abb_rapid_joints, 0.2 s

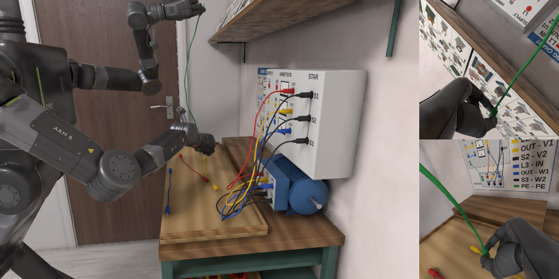R joints 47 -1 -62 74 38 -39 62, 486 235 96, -16 73 -66, 97 25 4, 1, tips 15 34 124, 16 57 125, 7 44 69, -10 40 61, -21 40 55. L joints 77 36 -31 125 13 -88 -55, 498 253 607, 74 63 21, -65 76 0, 1, tips 13 -35 124, 16 -58 126, 6 -44 66, -10 -42 59, -21 -41 53. Torso joints 368. Base. Camera 415 -754 418, 11 96 -28, 99 -11 -1
T_ROB_R: MoveAbsJ [46.8,-1.4,-61.9,73.7,38.2,-38.8,61.7], vmax, fine, tool0;
T_ROB_R: g_MoveTo 1.4;
T_ROB_R: Set_thumb [15.0,34.2,123.8];
T_ROB_R: Set_index [16.4,57.3,125.3];
T_ROB_R: Set_middle [6.7,43.8,68.5];
T_ROB_R: Set_ring [-9.6,39.8,60.8];
T_ROB_R: Set_little [-20.7,39.6,55.3];
T_ROB_L: MoveAbsJ [77.4,35.7,-31.3,125.2,13.1,-88.1,-54.7], vmax, fine, tool0;
T_ROB_L: g_MoveTo 1.2;
T_ROB_L: Set_thumb [13.2,-34.9,124.3];
T_ROB_L: Set_index [16.2,-57.8,126.1];
T_ROB_L: Set_middle [6.4,-44.4,66.0];
T_ROB_L: Set_ring [-9.7,-41.7,58.5];
T_ROB_L: Set_little [-21.3,-40.8,53.3];
Set_torso [368.1];
Set_base [0.0,0.0,0.0];

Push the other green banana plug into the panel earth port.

T_ROB_R: MoveAbsJ [47.2,-1.3,-61.5,74.5,38.2,-40.0,62.1], vmax, fine, tool0;
T_ROB_R: g_MoveTo 0.0;
T_ROB_R: Set_thumb [16.1,43.1,121.2];
T_ROB_R: Set_index [17.8,48.9,122.5];
T_ROB_R: Set_middle [6.7,43.7,66.0];
T_ROB_R: Set_ring [-9.7,39.8,59.1];
T_ROB_R: Set_little [-20.9,39.6,53.8];
T_ROB_L: g_MoveTo 0.0;
T_ROB_L: Set_thumb [13.8,-41.5,122.4];
T_ROB_L: Set_index [16.5,-51.2,123.8];
T_ROB_L: Set_middle [6.4,-44.4,65.2];
T_ROB_L: Set_ring [-9.8,-41.7,58.4];
T_ROB_L: Set_little [-21.0,-40.8,53.4];
Set_base [0.1,0.0,0.0];
